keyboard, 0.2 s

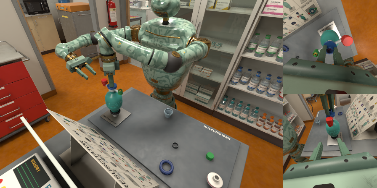R -280 399 693, 76 48 -44, -50 0 -87, 48. L -140 382 587, 0 100 0, -17 0 98, 22. Base. Camera 625, 1 61 79, 100 -2 0

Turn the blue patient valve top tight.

R> d10 r1 s9 k4 e1 l7 L> x1
